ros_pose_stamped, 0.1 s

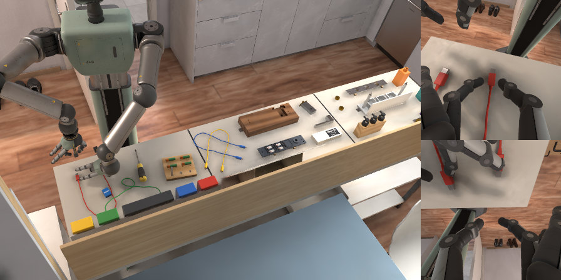R 399 -183 88, -15 -9 -99, 29 -95 4, 26, tips 0 -22 145, 23 103 129, 0 21 147, -23 98 133. L 459 -76 41, -60 -29 -74, -40 92 -4, 25, tips 0 22 145, 23 -102 129, 0 -20 146, -23 -102 129. Base. Camera 1575 116 1558, -61 19 -77, 20 98 7
right_pose: {position: {x: 0.3994, y: -0.1828, z: 0.0878}, orientation: {x: 0.985, y: 0.147, z: -0.079, w: 0.031}}
right_gripper: {position: 0.0257}
right_thumb: {thumb_x: 0.0000, thumb_y: -0.0222, thumb_z: 0.1449}
right_index: {index_x: 0.0230, index_y: 0.1028, index_z: 0.1289}
right_middle: {middle_x: 0.0000, middle_y: 0.0212, middle_z: 0.1468}
right_ring: {ring_x: -0.0230, ring_y: 0.0978, ring_z: 0.1334}
left_pose: {position: {x: 0.4588, y: -0.0758, z: 0.0407}, orientation: {x: 0.184, y: -0.915, z: 0.089, w: 0.348}}
left_gripper: {position: 0.0248}
left_thumb: {thumb_x: 0.0000, thumb_y: 0.0221, thumb_z: 0.1449}
left_index: {index_x: 0.0230, index_y: -0.1023, index_z: 0.1293}
left_middle: {middle_x: 0.0000, middle_y: -0.0204, middle_z: 0.1465}
left_ring: {ring_x: -0.0230, ring_y: -0.1024, ring_z: 0.1292}
base: {forward: 0.0000, left: 0.0000, turn_left: 0.000}

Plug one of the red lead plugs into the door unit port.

right_pose: {position: {x: 0.3994, y: -0.1826, z: 0.0878}, orientation: {x: 0.986, y: 0.147, z: -0.079, w: 0.031}}
right_gripper: {position: 0.0255}
right_thumb: {thumb_x: 0.0000, thumb_y: -0.0222, thumb_z: 0.1451}
right_index: {index_x: 0.0230, index_y: 0.1026, index_z: 0.1293}
right_middle: {middle_x: 0.0000, middle_y: 0.0211, middle_z: 0.1468}
right_ring: {ring_x: -0.0230, ring_y: 0.1016, ring_z: 0.1297}
left_pose: {position: {x: 0.4586, y: -0.0763, z: 0.0367}, orientation: {x: 0.168, y: -0.918, z: 0.083, w: 0.350}}
left_gripper: {position: 0.0255}
left_thumb: {thumb_x: 0.0000, thumb_y: 0.0216, thumb_z: 0.1444}
left_middle: {middle_x: 0.0000, middle_y: -0.0207, middle_z: 0.1466}
left_ring: {ring_x: -0.0230, ring_y: -0.1020, ring_z: 0.1296}
